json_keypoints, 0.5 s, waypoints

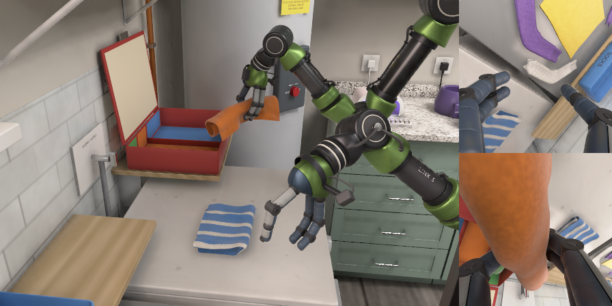R 577 -238 218, 13 26 -96, -67 74 11, 14, tips 0 -29 145, 12 0 147, -12 4 146. L 463 324 194, 36 31 -88, 68 56 47, 69, tips 0 43 145, 12 -42 147, -12 -43 147. Base. Camera 488 916 628, 11 -90 -42, -99 -13 1
{"right": {"points": [560.6, -269.8, 332.5, 588.0, -251.1, 215.9, 565.0, -225.8, 219.6], "thumb": [0.0, -29.5, 145.3], "index": [11.5, -0.1, 146.7], "middle": [-11.5, 4.0, 146.4]}, "left": {"points": [419.7, 287.1, 300.0, 493.1, 348.7, 215.2, 432.9, 298.6, 173.3], "thumb": [0.0, 43.3, 145.5], "index": [11.5, -42.4, 146.8], "middle": [-11.5, -42.7, 147.0]}, "base": [0.0, 0.0, 0.000]}

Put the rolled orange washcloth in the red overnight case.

{"right": {"points": [606.5, -298.9, 338.6, 634.4, -280.6, 222.8, 624.2, -263.1, 224.9], "thumb": [0.0, -23.0, 144.0], "index": [11.5, -5.6, 144.3], "middle": [-11.5, -1.4, 144.2]}, "left": {"points": [419.7, 287.3, 300.1, 493.0, 348.9, 215.3, 432.9, 298.7, 173.3], "index": [11.5, -41.8, 146.8], "middle": [-11.5, -43.1, 147.0]}, "base": [-0.1, 0.2, 0.000]}
